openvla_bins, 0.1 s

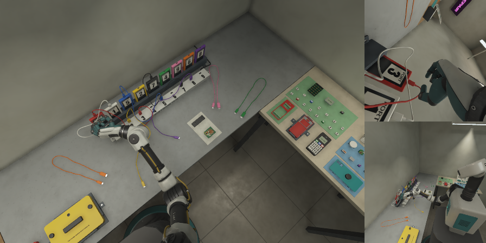R -397 -8 1025, -66 -70 28, -75 60 -29, 11, tips 17 29 106, 17 65 108, 6 44 74, -10 40 66, -21 39 60. Base. Camera 1143, 1 -38 -93

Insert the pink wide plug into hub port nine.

136 134 131 122 129 124 53 128 125 128 128 131 128 128 128 128 128 128 128 128 128 128 128 128 128
